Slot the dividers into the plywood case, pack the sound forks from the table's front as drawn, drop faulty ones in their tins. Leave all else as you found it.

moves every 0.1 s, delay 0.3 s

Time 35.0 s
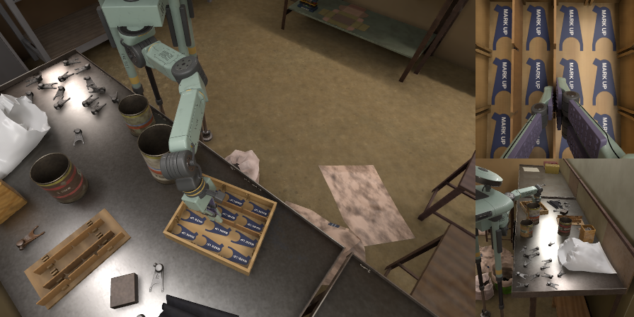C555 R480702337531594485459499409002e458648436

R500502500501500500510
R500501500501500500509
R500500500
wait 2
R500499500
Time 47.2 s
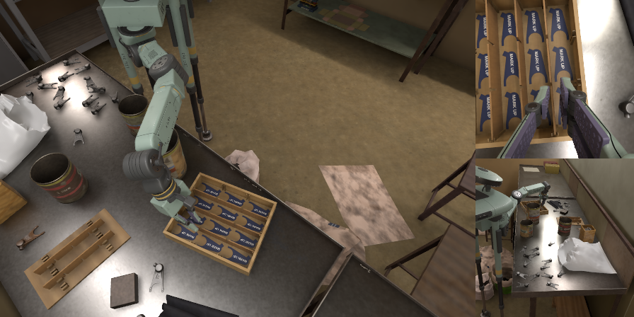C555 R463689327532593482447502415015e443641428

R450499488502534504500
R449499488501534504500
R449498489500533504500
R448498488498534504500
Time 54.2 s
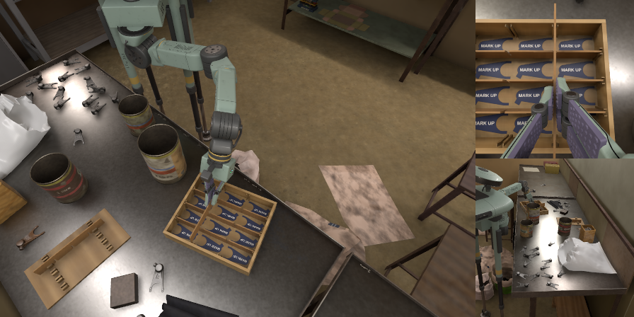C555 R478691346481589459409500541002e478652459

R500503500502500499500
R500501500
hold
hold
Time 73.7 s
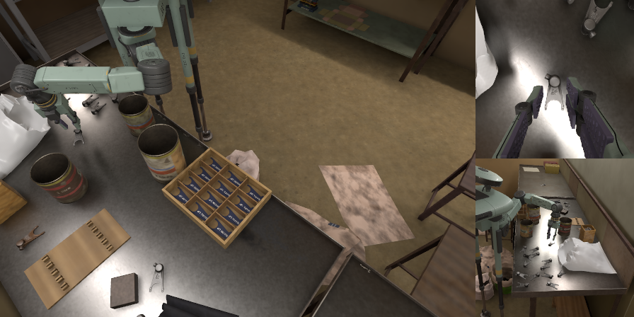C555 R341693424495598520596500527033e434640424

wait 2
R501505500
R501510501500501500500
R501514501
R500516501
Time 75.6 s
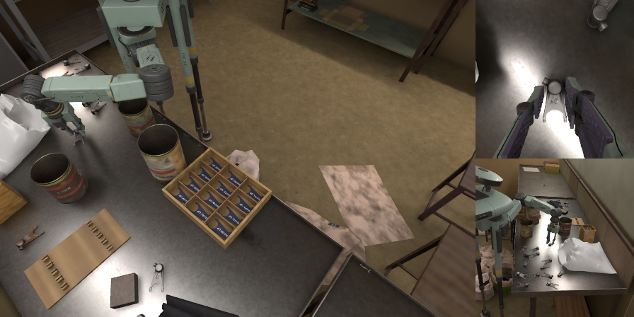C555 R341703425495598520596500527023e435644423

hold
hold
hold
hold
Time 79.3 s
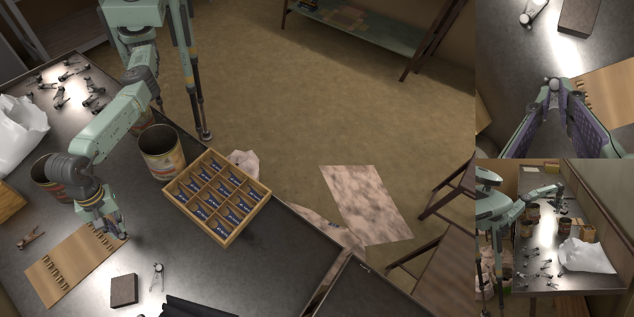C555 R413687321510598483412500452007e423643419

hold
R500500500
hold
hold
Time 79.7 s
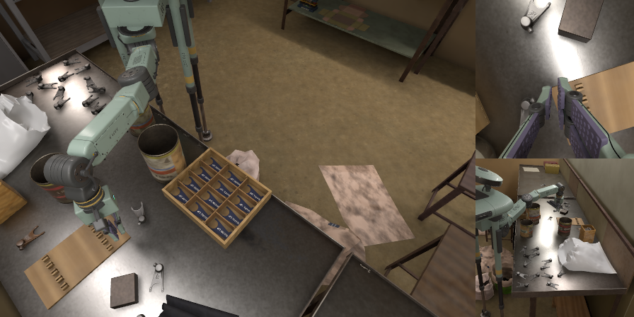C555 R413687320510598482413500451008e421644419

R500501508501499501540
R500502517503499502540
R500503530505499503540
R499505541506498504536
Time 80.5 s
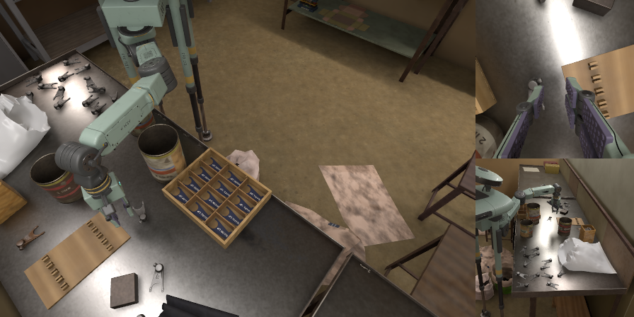C555 R413689335506599489414500449035e436640425

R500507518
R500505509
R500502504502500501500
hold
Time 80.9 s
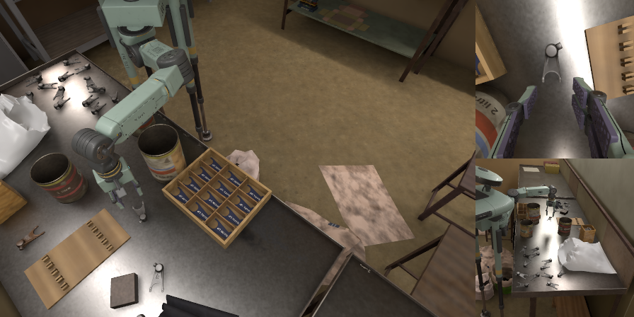C555 R413692350501600498416500446050e449639433

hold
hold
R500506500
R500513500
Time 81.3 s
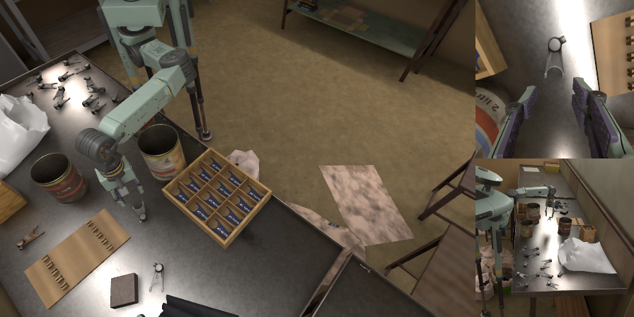C555 R413693352500600500416500446050e451639434

R500518500
R500519500
R500516501499500499500
R500513500
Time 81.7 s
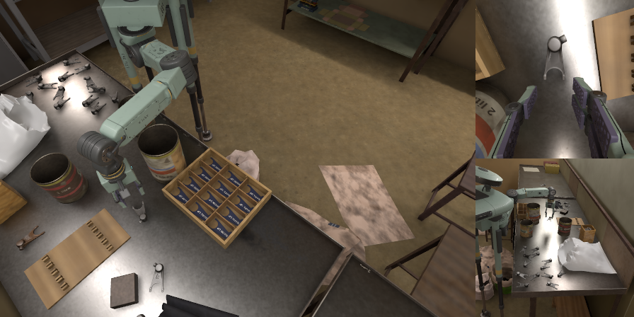C555 R413697352500600500416500446050e451640433

R500512500500500500500
R500512500
R500509500
R500505500
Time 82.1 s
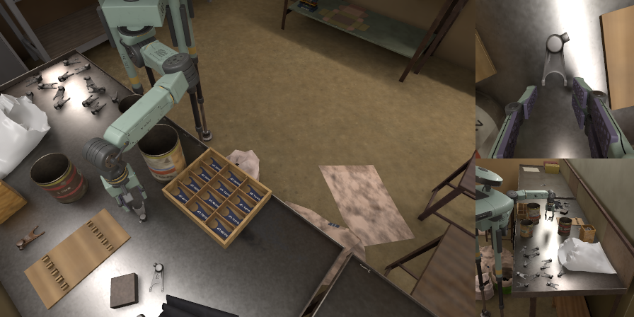C555 R413703352501600500416500446050e452643433

R500502500
hold
hold
R500500500500500500486
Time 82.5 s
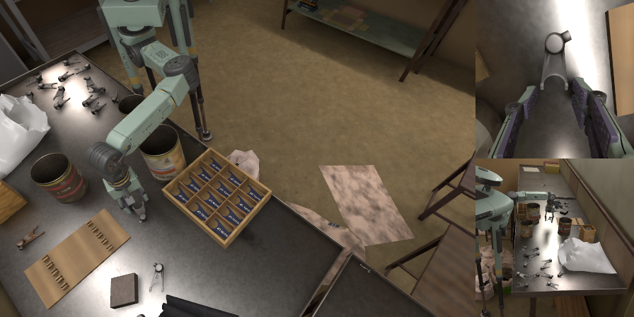C555 R413707352500600500416500446050e453645433

hold
hold
hold
hold
hold
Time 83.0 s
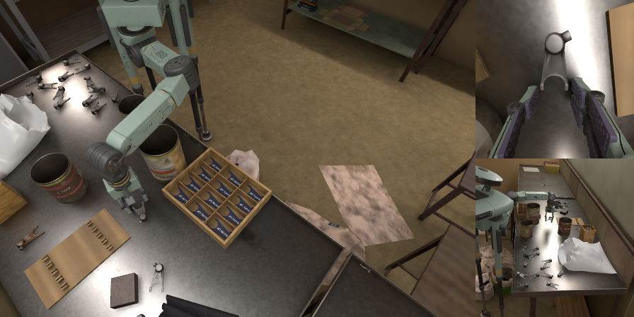C555 R413707352500600500416500446044e453645433

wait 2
R502494498
R503488496
R503482494
R503480493
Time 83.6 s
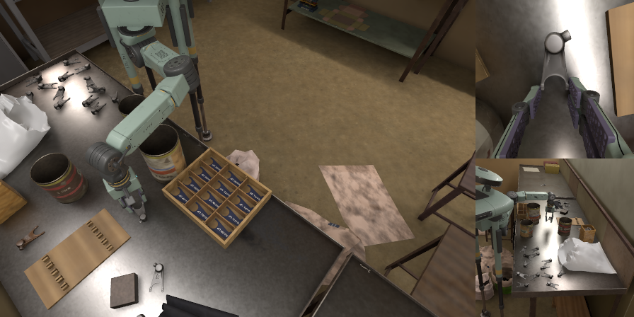C555 R413707352500600500416500446038e453645433

R504480493
R505481493
R506481492
R505480491
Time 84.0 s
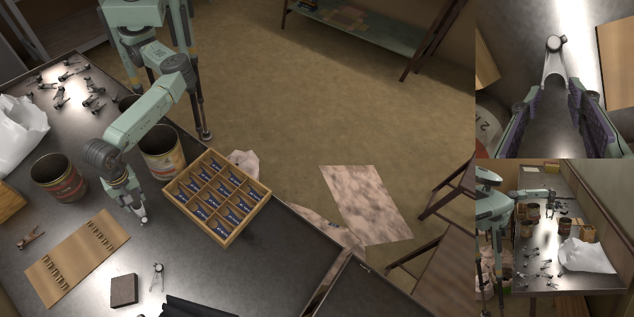C555 R415699349500600500416500446039e451643432

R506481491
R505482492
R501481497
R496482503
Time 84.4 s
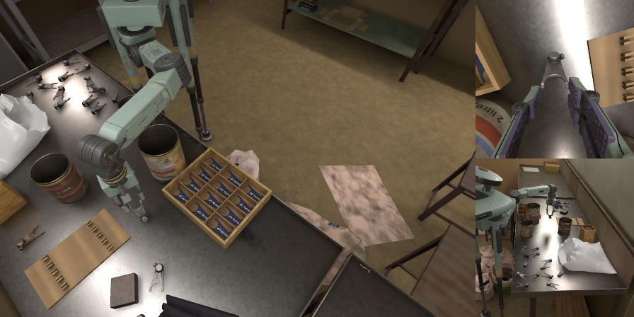C555 R417690345500600500416500446039e447640431

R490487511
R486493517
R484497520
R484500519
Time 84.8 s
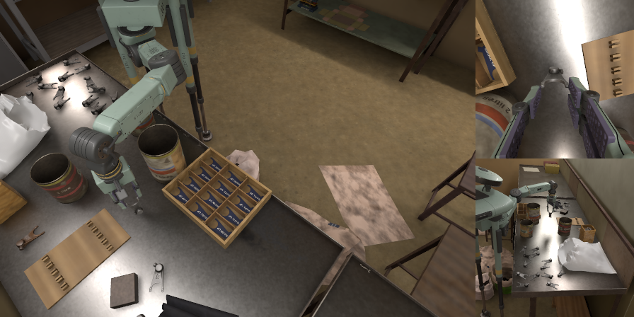C555 R417683345500600500416500446038e444637430

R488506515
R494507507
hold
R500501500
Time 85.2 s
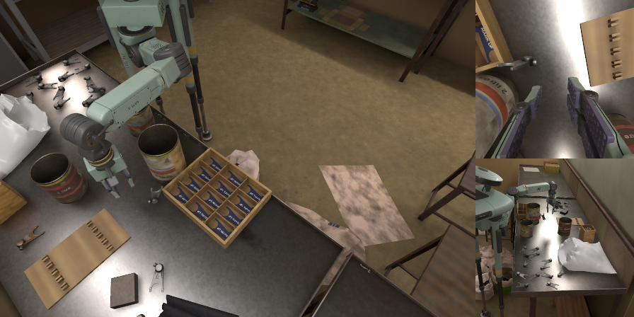C555 R410682353501600499416500446036e448634434

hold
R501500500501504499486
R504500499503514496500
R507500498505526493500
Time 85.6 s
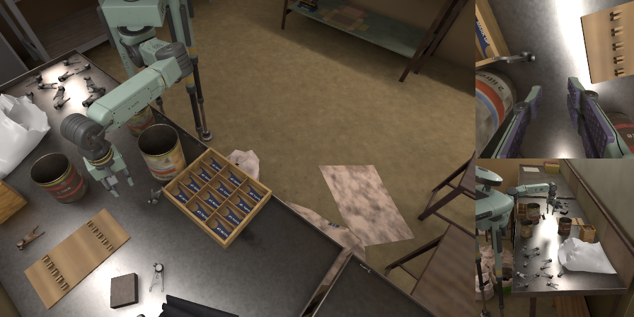C555 R409683354500600500416500446036e449634435

R509500497509536491500
R510500496512542490500
R511501496514545491500
R512501497516545492500
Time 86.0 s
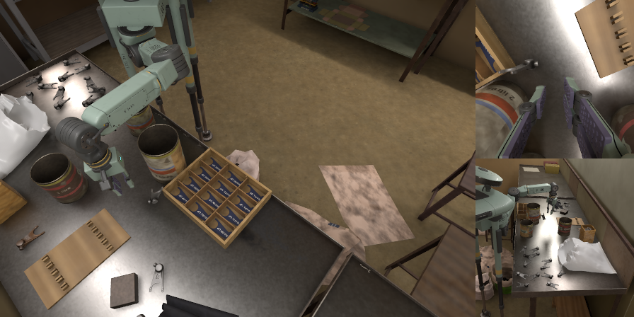C555 R412683354508600504405509472022e446634433

R511500497519543493500
R510500497521543494500
R510502497522541495500
R510502497520535496500e478501492
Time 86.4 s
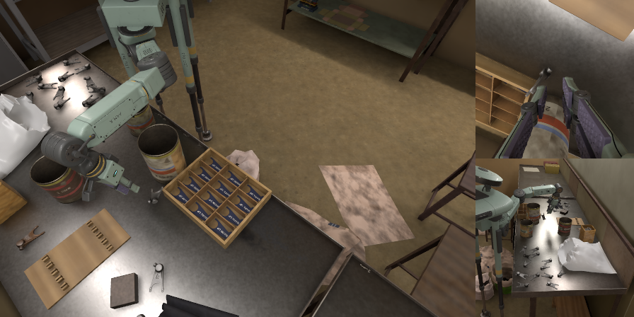C555 R416684352527595515410520539022e436636426

R506502498515524498500e481497494
R503500499509513499500e488498498
hold
R500500500501502500500
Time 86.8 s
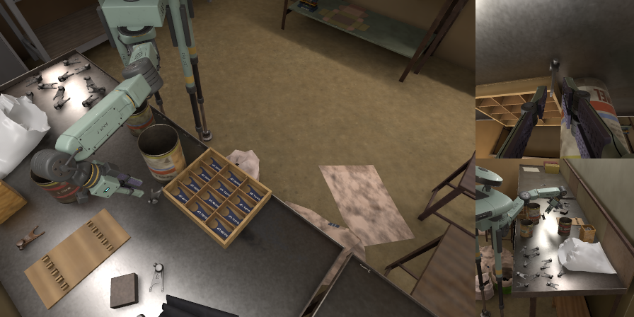C555 R421684351544587523446505584022e426639422

R500500500
hold
R501502500
R503506501
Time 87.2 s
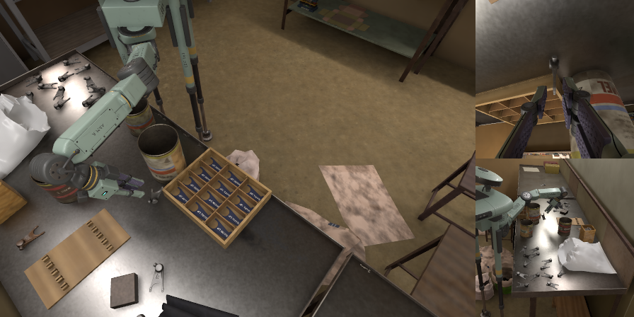C555 R421684351546585524454500589022e422638421

R505510503
R507512504
R508513504
R508515504
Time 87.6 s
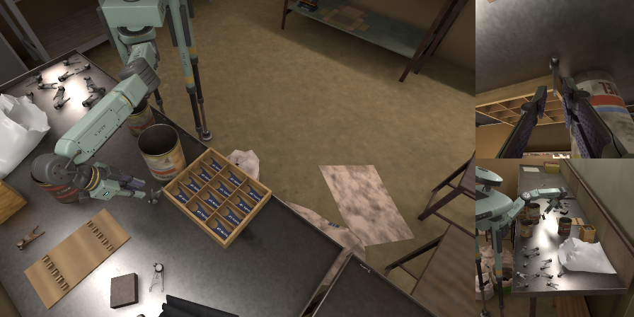C555 R422686351546585524454500589022e423638421

R507515504500499500500
R507514503
R507513503
R506510503
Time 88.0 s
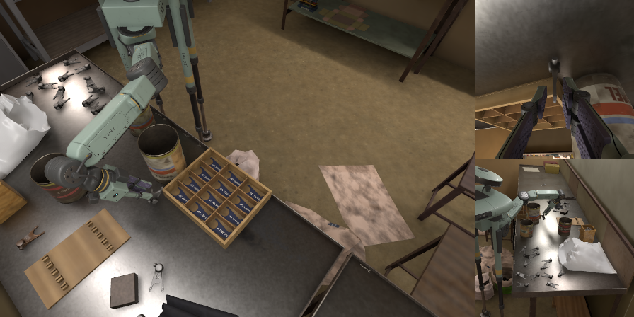C555 R425692353546585524454500589022e429639422

R504505502499500500500
hold
R500500500
R500500500500500500478
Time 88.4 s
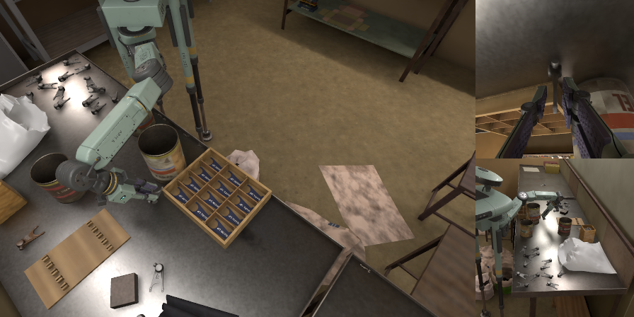C555 R428697354546585525453500588022e432641423

hold
R500500500
hold
hold
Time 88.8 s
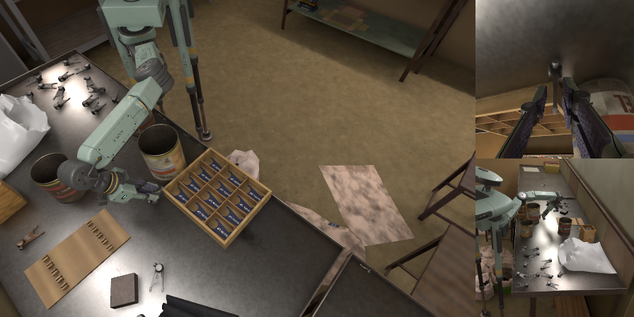C555 R428697354546585524453501588020e433641424

hold
hold
hold
hold
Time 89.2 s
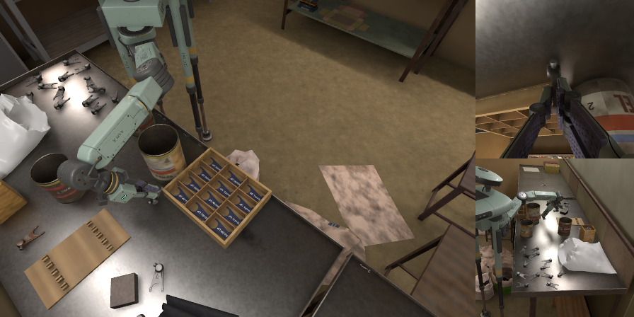C555 R428697354546585524453501588006e433641424

hold
R498495497
R496490494499499500500
R495490492493492498500
R495494491485483496500
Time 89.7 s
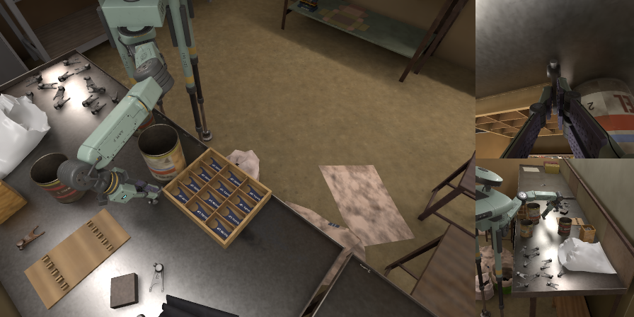C555 R428697354546585524453501588005e433641424

R495498491479476495500
R495501491476472496500
R495503492475471497500
R495504492473469498500
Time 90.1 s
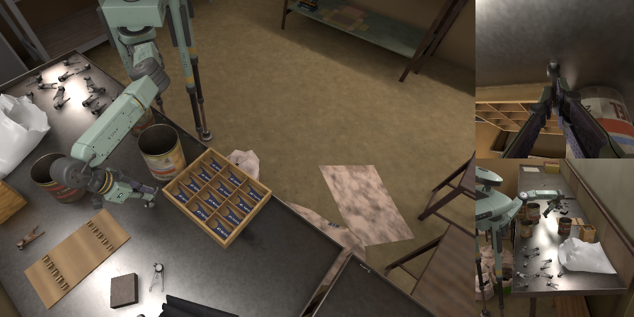C555 R426694350546587519438516577005e431640423

R495503492474469500500
R496503491474469501500
R495504491475470502500
R495504491475469503500e513503505
